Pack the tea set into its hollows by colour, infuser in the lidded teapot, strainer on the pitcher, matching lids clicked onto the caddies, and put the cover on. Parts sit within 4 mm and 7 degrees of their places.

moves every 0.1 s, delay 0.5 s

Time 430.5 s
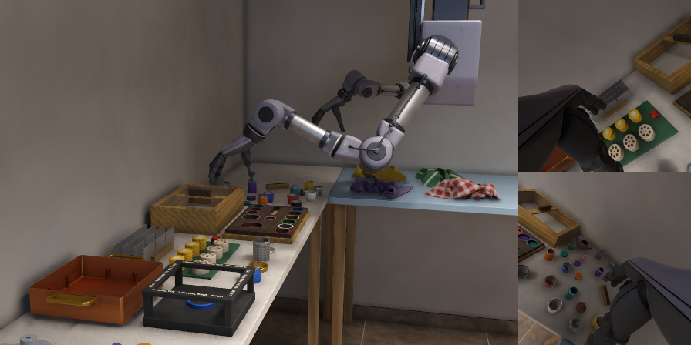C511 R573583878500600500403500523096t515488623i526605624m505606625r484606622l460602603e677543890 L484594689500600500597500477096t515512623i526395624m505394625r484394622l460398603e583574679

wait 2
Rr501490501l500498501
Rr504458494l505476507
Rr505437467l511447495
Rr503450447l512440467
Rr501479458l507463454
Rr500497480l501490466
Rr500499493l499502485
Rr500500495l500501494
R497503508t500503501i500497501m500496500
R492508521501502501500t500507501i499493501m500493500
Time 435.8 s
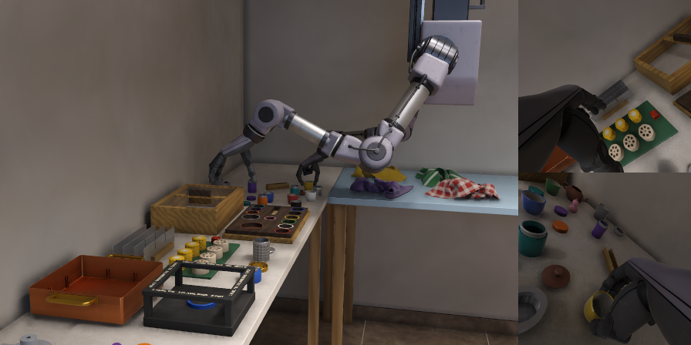C511 R557645913500600500403500524037t515521624i523573625m505572625r489540559l473538554e644578861 L485594689500600500597500477096t515512623i526395624m505394625r484394622l460398603e583574679

R475485455500494500500r500501499l500501499
R475488455500494500500
R475489455500494500500
R474489454500494500500
R475490454500494500500
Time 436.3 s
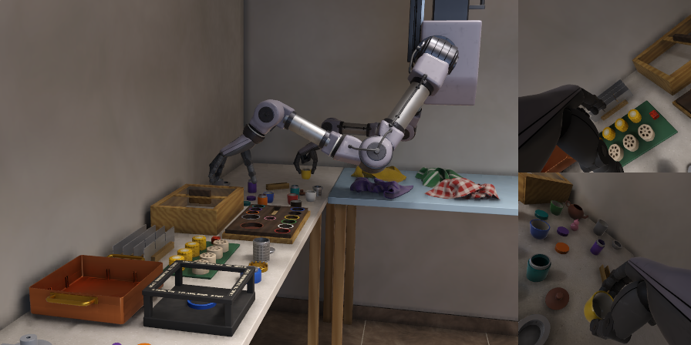C511 R550629900500600500402500518037t515521624i523573625m505572625r488542556l472539552e645580859 L485594689500600500597500477096t515512623i526395624m505394625r484394622l460398603e583574679

R474492453499494500500
R476498456499494500500
R480510465500496500500
R487520475500497500500
R495521488
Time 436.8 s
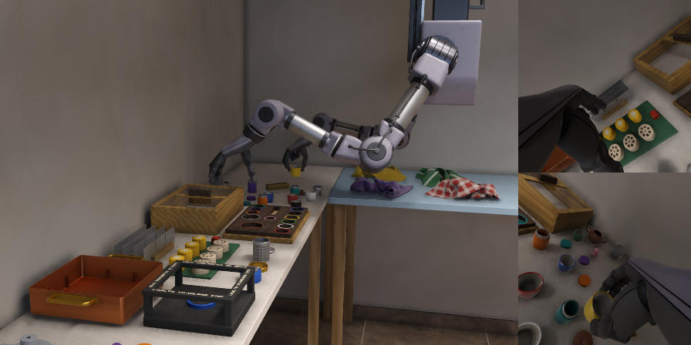C511 R538624879500600500400500508037t515521624i523573625m505572625r488543555l472540551e634585843 L484594689500600500597500477096t515512623i526395624m505394625r484394622l460398603e583574679

R499516497
R500508500
R500503500
hold
hold
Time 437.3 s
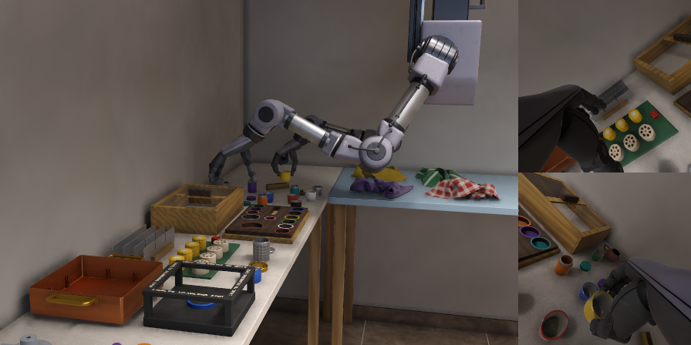C511 R528628861500600500400500500037t515521624i523573625m505572625r488543555l472540551e625586830 L484594689500600500597500477096t515512623i526395624m505394625r484394622l460398603e583574679

B500500501
B498497506
B495492515
B491487526
B488482536
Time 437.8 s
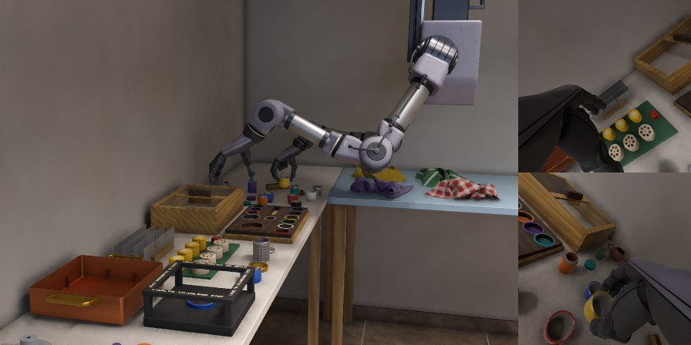C511 R528631861500600500400500500037t515521624i523573625m505572625r488543555l472540551e626586830 L485594689500600500597500477096t515512623i526395624m505394625r484394622l460398603e583574679

B484476547
B482472555
B480468562
B478465569
B477462575
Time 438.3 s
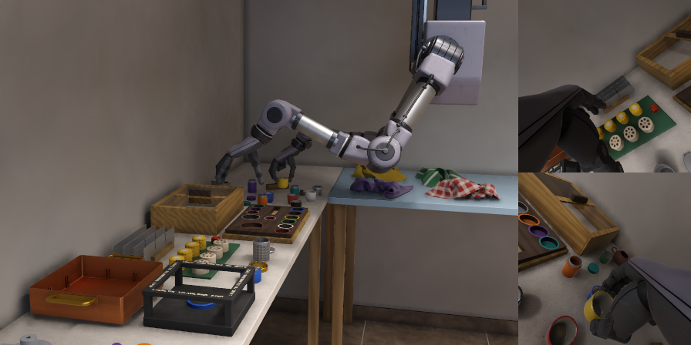C511 R525631856500600500400500494037t515521624i523573625m505572625r488543555l472540551e625586831 L494594681500600500599500483096t515512623i526395624m505394625r484394622l460398603e593574679

B475459580
B475458580
B474457582
B474457584
B475458583
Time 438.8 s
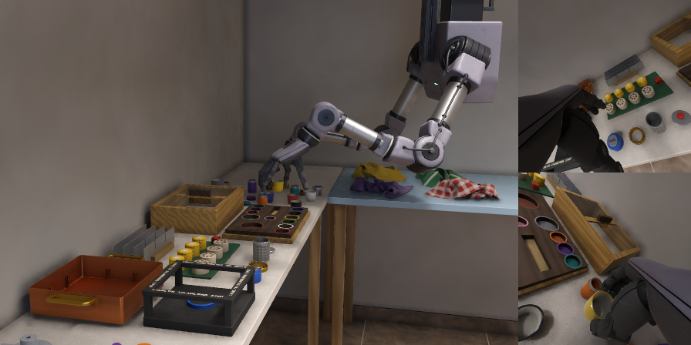C511 R519631836500600500405500468037t515521624i523573625m505572625r488543555l472540551e622586838 L534594659500600500600500510096t515512623i526395624m505394625r484394622l460398603e627574682

B476460579
B477462574
B478464569
B480469561
B483472555
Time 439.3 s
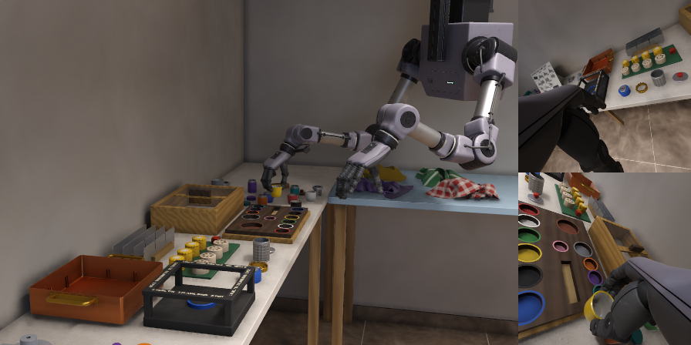C511 R519631815500600500417500444037t515521624i523573625m505572625r488543555l472540551e617586845 L580594649500600500593500536096t515512623i526395624m505394625r484394622l460398603e667574697

B486477545
B488482537
B491488526
B495492516
hold
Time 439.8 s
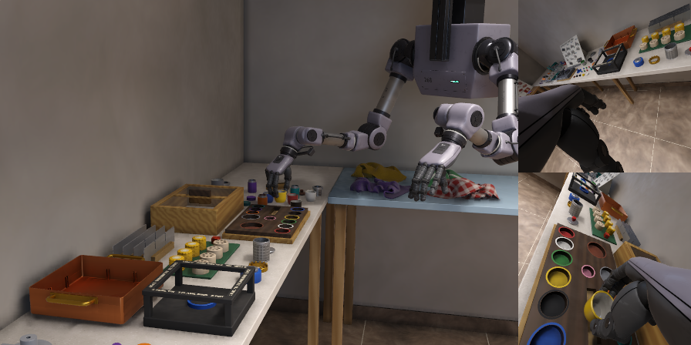C511 R523631797500600500433500426037t515521624i523573625m505572625r488543555l472540551e611586849 L622594650500600500582500557096t515512623i526395624m505394625r484394622l460398603e695574717

hold
hold
hold
hold
hold
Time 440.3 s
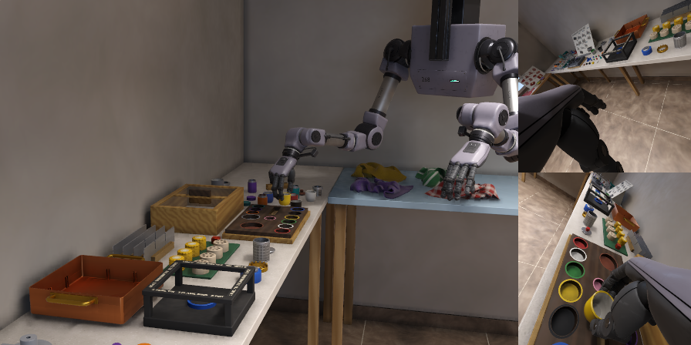C511 R525631790500600500440500420037t515521624i523573625m505572625r488543555l472540551e608586850 L637594653500600500577500564096t515512623i526395624m505394625r484394622l460398603e703574726

hold
R502501496
R504502491500499500500
R508505483500498500500
R511507477500497500500
R513510473500496500500
R512511474
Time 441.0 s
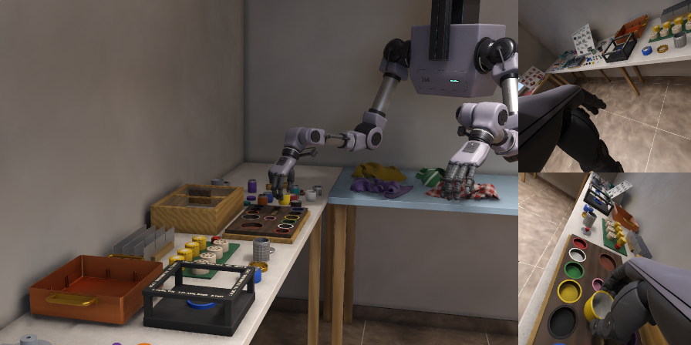C511 R525631790500600500440500420037t515521624i523573625m505572625r488543555l472540551e608586849 L636594653500600500577500564096t515512623i526395624m505394625r484394622l460398603e703574726

R508512484500498500500
R504510493
hold
R500501500
hold
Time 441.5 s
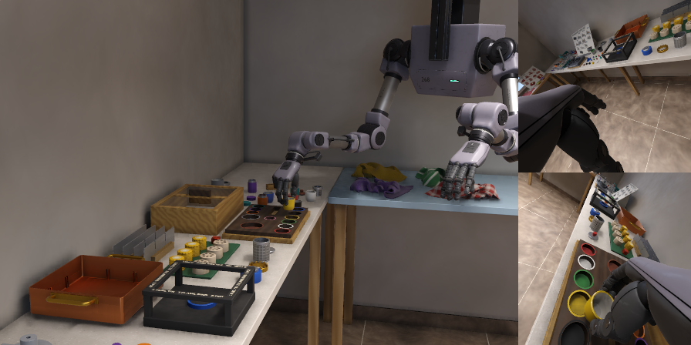C511 R530635779500600500444500417037t515521624i523573625m505572625r488543555l472540551e611585841 L636594653500600500577500564096t515512623i526395624m505394625r484394622l460398603e703574726

R500500500
hold
R499501499
R499502499
R500503500
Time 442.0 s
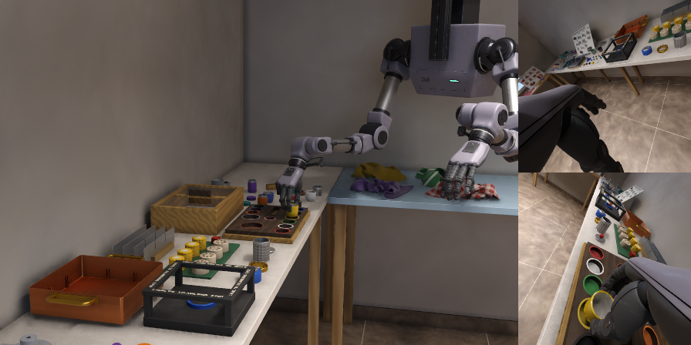C511 R531638777500600500445500417037t515521624i523573625m505572625r488543555l472540551e612585839 L636594653500600500577500564096t515512623i526395624m505394625r484394622l460398603e703574726

R500505500
R500506500
R500506500
R500505500
R500506500
R500506500
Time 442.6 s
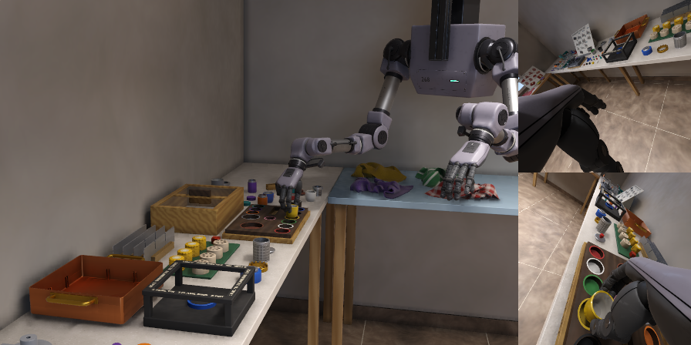C511 R531639777500600500445500417037t515521624i523573625m505572625r488543555l472540551e612585839 L636594653500600500577500564096t515512623i526395624m505394625r484394622l460398603e703574726

R500505500
R500504500
R500502500
R500500500
hold
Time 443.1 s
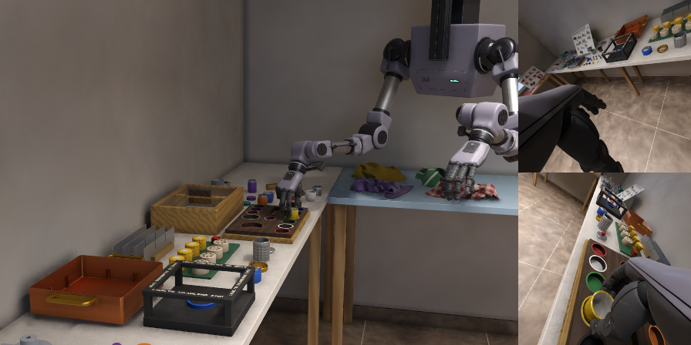C511 R531642776500600500444500417037t515521624i523573625m505572625r488543555l472540551e611584839 L636594653500600500577500564096t515512623i526395624m505394625r484394622l460398603e703574726

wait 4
Ri500495499m500498500
Rt500504499i500498500m500499500
R501501500t500499500i500501500m500500499
Rm500500499
Rt500499500m500501500
R500501500t500499500i500501500
R500500500t500498500i500502500m500502500
R500493500t500495500i500505500m500505500r500500501l500500501
R500485502t500494500i501507500m500508500r500499505l500499504
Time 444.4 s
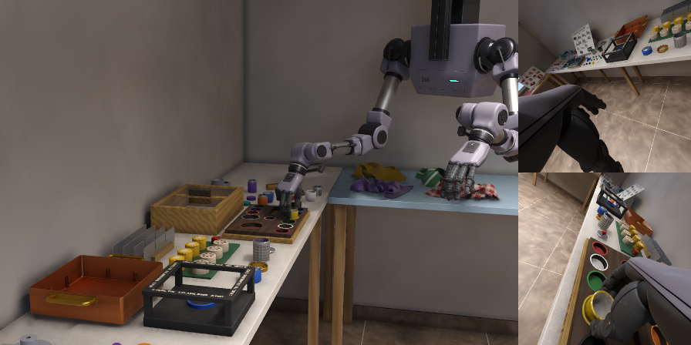C511 R531643776500600500444500417039t514519624i523574625m505572624r488543555l472540551e611584839 L636594653500600500577500564096t515512623i526395624m505394625r484394622l460398603e703574726

R500475509500502500500l501498505
R501469519500506500500r500499505l501498506
R503475535500511500500t501499500r500499505
R504486549500515500500r500499505l500500503
R505495557501517500500r500499504
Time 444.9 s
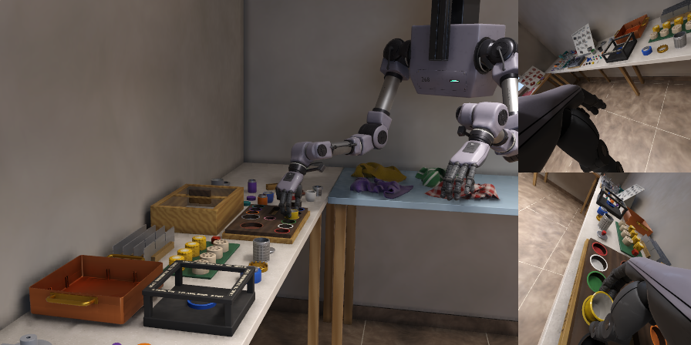C511 R531640777500600500444500417049t514515624i523579625m505578625r488542557l472540552e612585839 L636594653500600500577500564096t515512623i526395624m505394625r484394622l460398603e703574726

R504499558500517500500l500500501
R504500557500517500500
R504501558500517499500
R505501557500517499500
R504501558501517500500
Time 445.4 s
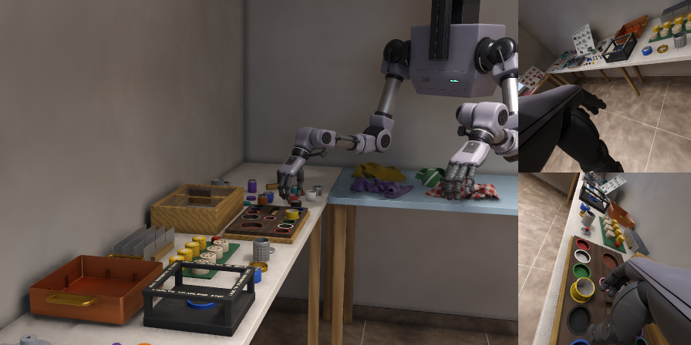C511 R533630796500600500429500430054t515512624i524582625m505581625r489541565l473538559e619590854 L636594653500600500577500564096t515512623i526395624m505394625r484394622l460398603e703574726

R505501557501517500500
R504501556500517500500
R504501556500517500500
R504501558500518500500
R505501556500518500500
